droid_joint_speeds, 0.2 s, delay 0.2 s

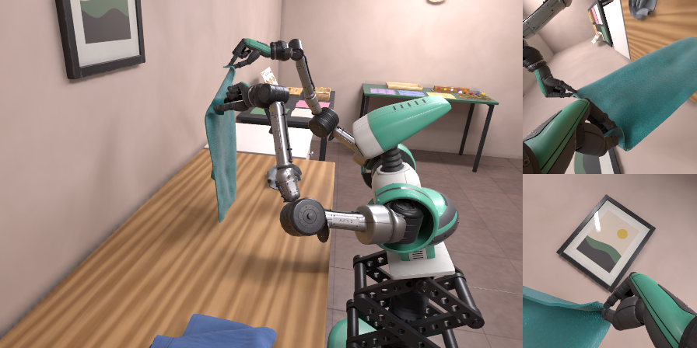R joints 129 20 -41 67 44 -73 23, 670 -113 1372, 72 17 -67, 66 13 74, 0, tips 14 37 125, 17 51 126, 7 45 63, -10 43 56, -22 41 51. L joints 111 29 -34 87 68 -74 -67, 649 105 1270, 96 0 -29, 0 100 1, 0, tips 14 -36 125, 24 -51 126, 3 -50 127, -10 -43 56, -22 -42 51. Torso joints 121. Base. Camera 298 1209 1540, 18 -90 -39, -98 -21 3

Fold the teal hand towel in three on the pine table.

[-0.11, 0.06, 0.00, 0.11, -0.02, 0.00, 0.04, 1.00, 0.000, 0.000, 0.000, 0.000, 0.000, 0.000, 0.000, 0.000, 0.000, 0.000, 0.000, 0.000, 0.000, 0.000, 0.000, 0.08, -0.06, 0.02, -0.24, -0.04, 0.18, -0.27, 1.00, 0.000, 0.000, 0.000, 0.000, 0.000, 0.000, 0.000, 0.000, 0.000, 0.000, 0.000, 0.000, 0.000, 0.000, 0.000, 0.000, 0.000, 0.000, 0.00]
